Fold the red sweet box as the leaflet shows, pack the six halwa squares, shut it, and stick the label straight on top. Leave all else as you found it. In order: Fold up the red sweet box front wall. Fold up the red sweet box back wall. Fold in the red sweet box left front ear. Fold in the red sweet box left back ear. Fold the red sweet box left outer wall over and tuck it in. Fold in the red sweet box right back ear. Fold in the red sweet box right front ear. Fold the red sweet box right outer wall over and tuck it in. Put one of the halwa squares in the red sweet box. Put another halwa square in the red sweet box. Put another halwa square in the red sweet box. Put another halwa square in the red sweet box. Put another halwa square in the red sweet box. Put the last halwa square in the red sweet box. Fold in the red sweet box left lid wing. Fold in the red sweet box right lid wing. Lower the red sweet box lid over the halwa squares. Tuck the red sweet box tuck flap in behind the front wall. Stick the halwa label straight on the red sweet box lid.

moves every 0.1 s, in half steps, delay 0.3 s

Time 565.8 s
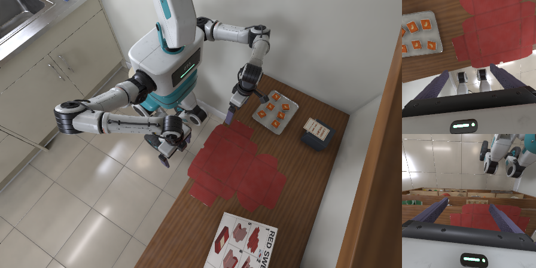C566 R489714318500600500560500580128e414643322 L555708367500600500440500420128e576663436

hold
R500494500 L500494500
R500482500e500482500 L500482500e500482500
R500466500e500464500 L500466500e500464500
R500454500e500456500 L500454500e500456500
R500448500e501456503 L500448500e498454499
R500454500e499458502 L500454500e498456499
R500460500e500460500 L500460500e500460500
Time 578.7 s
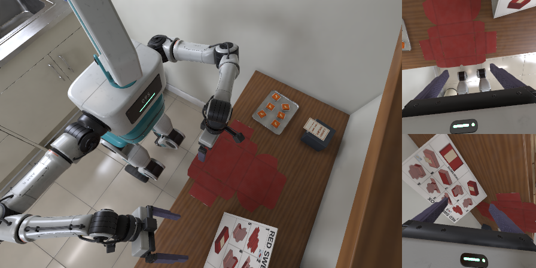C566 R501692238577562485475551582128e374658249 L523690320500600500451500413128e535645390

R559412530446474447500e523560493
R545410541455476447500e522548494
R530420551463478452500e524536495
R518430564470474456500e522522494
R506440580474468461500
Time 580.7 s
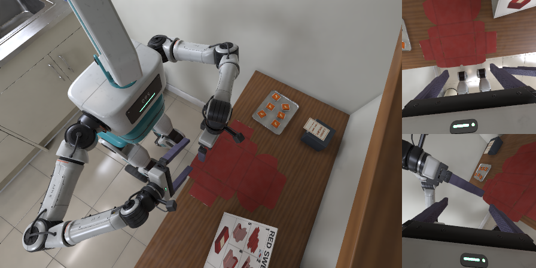C566 R503683307550541576512584447128e396677241 L523690320500600500451500413128e535645390

R543582451435462487500e581502509
R543570447437466488500e576498513
R544554445442468488500e568496515
R542542446447470492500e562494516
R539534446451472496500e555494517
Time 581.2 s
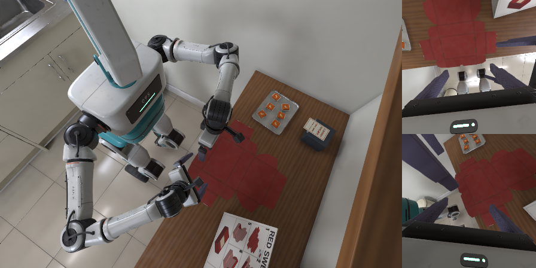C566 R513710298531580552549533419128e422679241 L523690320500600500451500413128e535645390

R535524449454476498500e548496517
R530516453456478499500e545494518
R527510458461480500500e539494516
R525506462467484501500e535494516
R521502466471486501500e528494515
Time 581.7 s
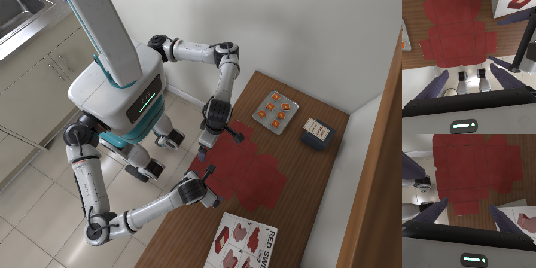C566 R524720283526595517571493430128e438678245 L523690320500600500451500413128e535645390

R516498473475488503500e527492514
R514498480480492502500e523492512
R510498483485494502500e514500508
R507496488490494501500
R503498495495496501500
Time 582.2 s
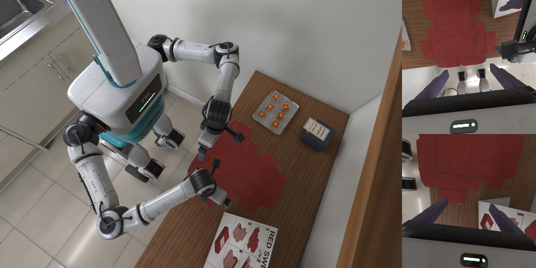C566 R529721274523597493581477446128e447676249 L523690320500600500451500413128e535645390

R501500498497500501500
hold
R500500500
hold
R500504500500500500460 L503502502500498500460
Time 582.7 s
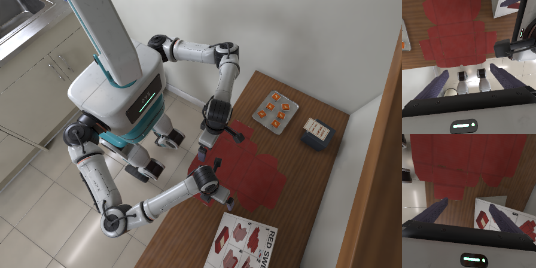C566 R531721272522597487583474450128e450676251 L523690320500600500451500413128e535645390

R507526497500500500460 L531522518496478500460e514496539
R513552494500500500460 L566546537492456498460e529506573
R516564493 L583558548489444498500e534522583
R514562492498500499460 L582560549489442498460
R509540493498500499460 L581558548490444497460
R504512498501500498460 L582558546490444497460
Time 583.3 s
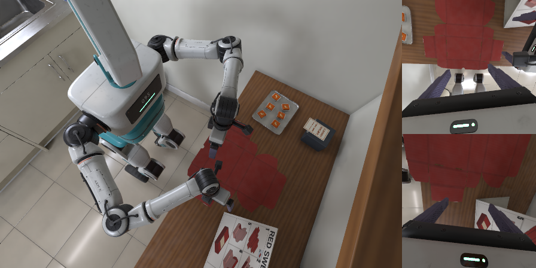C566 R533728271522597487583475450113e450678251 L533697325502600496471496404105e538646398

R500500500501500498460 L582558546490444497460
R498500499500500500460 L581558548490444497465
R498500499500500500476 L581558548489444498500e507540555
R500500500 L583558548489444498500
L583558548490444497500
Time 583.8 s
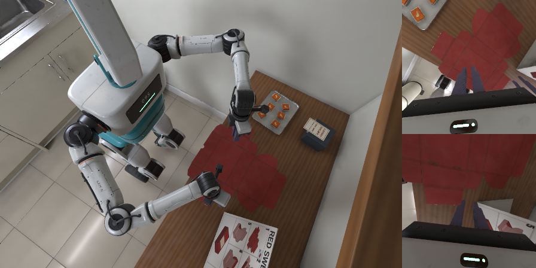C566 R534735270522597487583474450014e450682252 L555713338509599488525487404005e545655419

L581558548491444495500
L581558548490444497500
L578554544490446497500
L551534528493464496500
L517512510
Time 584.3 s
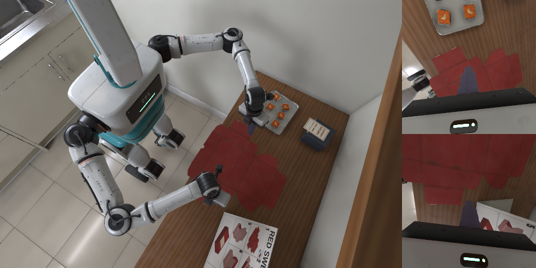C566 R534735270522597487583474450000e450682252 L578729352518597486571478433000e545664432

hold
hold
R510542494 L510542494
R520578491 L521578489
R514570492 L515568490
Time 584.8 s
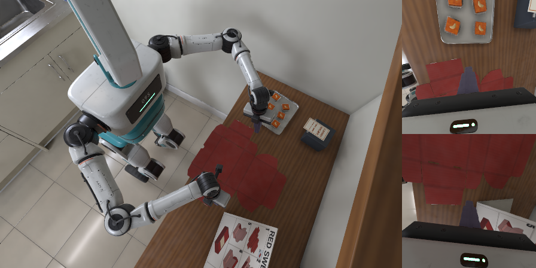C566 R534735270522597487583474450000e450682252 L587736357522597487583474450000e545668436

R505536499 L504534498
R499522502 L498520499
R500520500 L500522500
R501514498
L500510500
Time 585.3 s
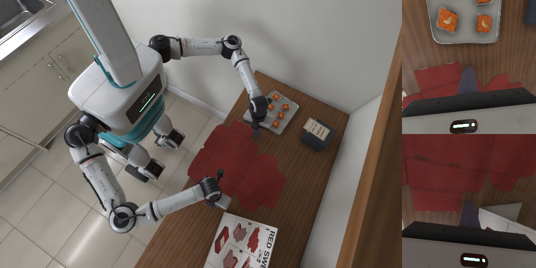C566 R537749269522597487583474450000e451688253 L589749355522597487583474450000e545674433

hold
hold
R484506507 L485508510
R469506517 L468508518
R456506527 L452508530
R452506530501498503500 L444508534501498503500
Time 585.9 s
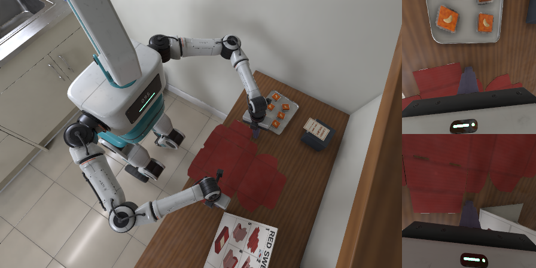C566 R537750269523596487582474450000e451689254 L589750355523596486582473450000e545675433

R449506530 L443508536
R450506529501498503500 L444508534502498504500
R454506526 L448508532
R463498522 L455502524502498504500e493488524
R480466514 L459474510e496482514
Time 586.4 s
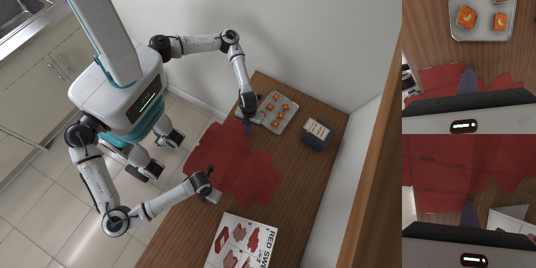C566 R527750274523596486583473451000e444689250 L579750361524596485583472451000e543675443

R501432503505500503540 L458446492500500500500e501478503
R506442501529506506500 L435456475498500496500
R502472504556514512500 L406486467497500493500
R501486503567518512500 L392502463497500493500
R501488505570520512500 L391504465498500496500
